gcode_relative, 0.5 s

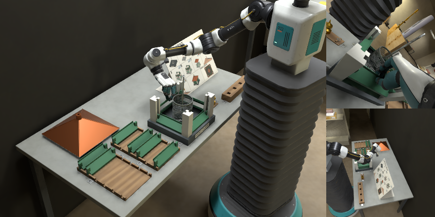R 374 -408 127, 12 20 -97, -21 96 18, 4, tips 15 36 124, 24 55 126, 7 56 127, -10 43 56, -22 41 51. Base. Camera 1399 852 1222, -50 -64 -58, -79 61 1

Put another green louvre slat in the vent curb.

G91 G1 X7.3 Y4.5 Z62.4 A-5.0 B-0.1 C-3.0 S15.3
M100 (thumb) -0.1 -1.1 -0.1
M100 (index) 0.3 3.9 -0.1
M100 (middle) 0.0 2.9 -1.2
M100 (ring) 0.1 -2.6 6.6
M100 (little) -0.4 -1.1 6.4
